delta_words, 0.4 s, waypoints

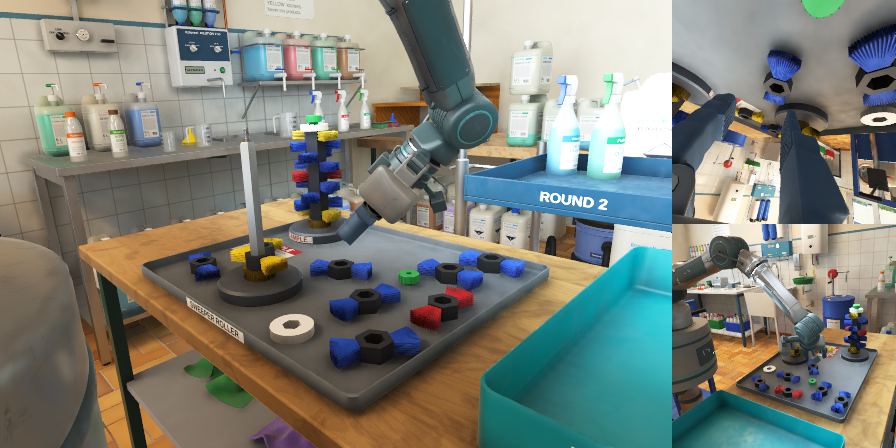R 12 214 693, -66 73 20, -28 1 -96, 58. Camera 303, -1 28 96, 100 4 0

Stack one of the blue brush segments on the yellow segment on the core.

R left 25 down 53 away 4 close 3
